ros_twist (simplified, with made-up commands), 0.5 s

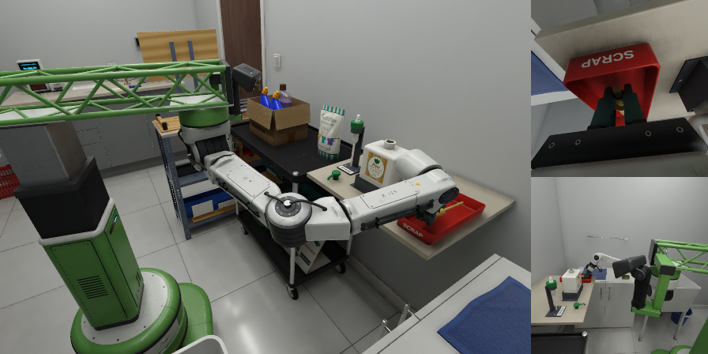R 914 -289 43, 49 12 -86, -25 97 0, 18. Base. Camera 327 -780 553, 19 84 -51, 97 -24 -3

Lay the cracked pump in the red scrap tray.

twist: {linear: {x: 0.001, y: -0.001, z: -0.028}, angular: {x: 0.00, y: 0.00, z: 0.00}}
gripper: {position: 0.032}
cmd_vel: {linear: {x: 0.000, y: 0.000}, angular: {z: 0.000}}
